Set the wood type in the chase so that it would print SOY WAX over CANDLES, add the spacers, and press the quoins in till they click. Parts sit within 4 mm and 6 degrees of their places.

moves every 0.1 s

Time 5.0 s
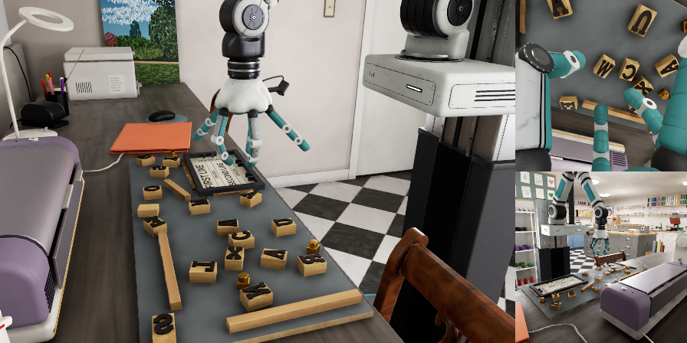C522 R494567438500600501473501404057t500461647i613463629m521528647r479528647l387463629e552425466

R497516477499506500500t500503500i499500500m499499500r501499500l501500500
R497516477499506501500t500504500
R497516477499507501500t500499501m501502501r499502501
R498517476500507500500t500501500i502500499m501502500r499502500l498500499
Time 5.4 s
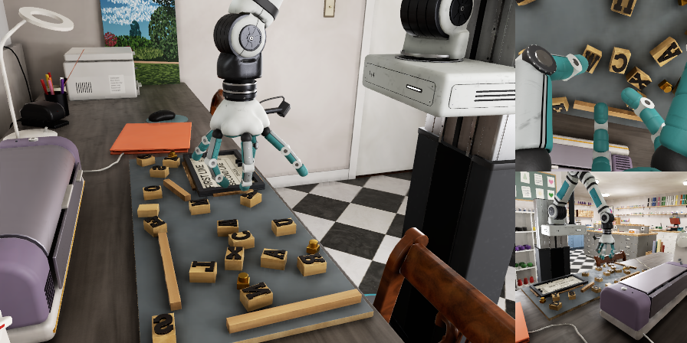C522 R493575427500600500464500407051t500465646i612464630m519526647r481526647l388464630e547431459

R498517476500507500500i501500500l499500500
R497517476499507500500m501501500
R497517477499507500500r499501500
R497517477500506500500
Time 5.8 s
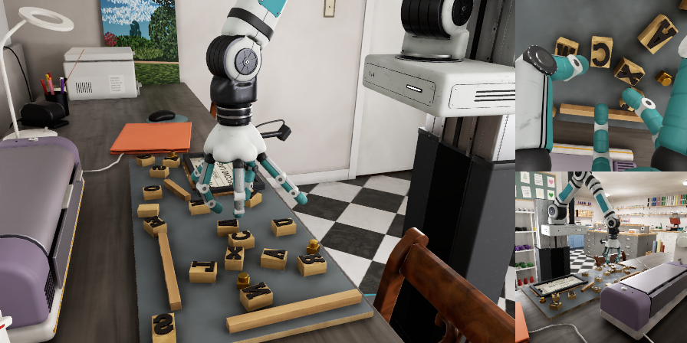C522 R491583416501600500454500411052t500465646i613464629m520527646r480527646l387463629e542439451

R497517477500506501500
R498515479499506501500
R498513482499506500500
R499509487499504500500
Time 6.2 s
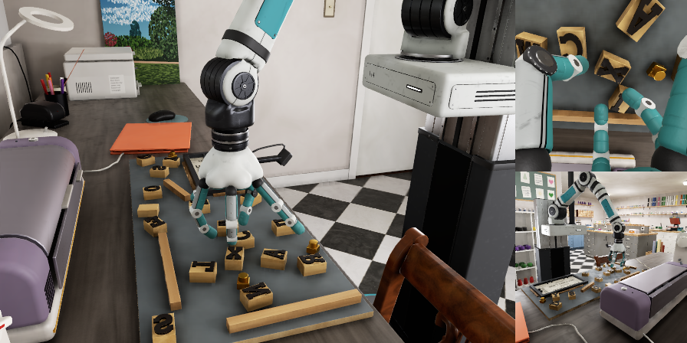C522 R490590406500600500446501416053t500465646i613464629m520527646r480528646l387464629e540446445

R499506492
R500502496500501501500
hold
R501499501
